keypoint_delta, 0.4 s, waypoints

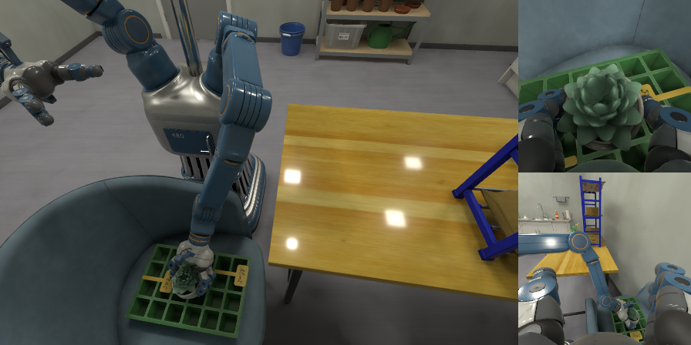R -383 248 412, 95 7 -31, -31 2 -95, 115, tips 0 -72 116, 15 70 117, -15 70 117. L -224 719 179, -28 66 -70, -93 0 37, 74, tips 0 49 116, 16 -48 117, -15 -48 117. Camera 1292, -2 78 62, 100 3 0

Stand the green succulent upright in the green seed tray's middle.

L499505500497501503506501500t500501500i499499500m499499500
